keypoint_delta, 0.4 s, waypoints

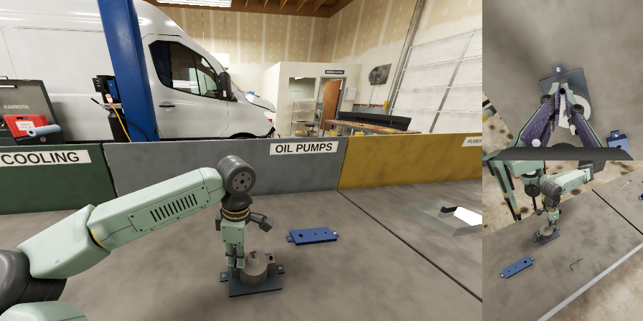R -12 393 308, 0 100 0, 18 0 98, 8. Base. Camera 465, 0 35 94, 100 0 0

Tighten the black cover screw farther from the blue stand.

R497500496487500518513500481 B500500500
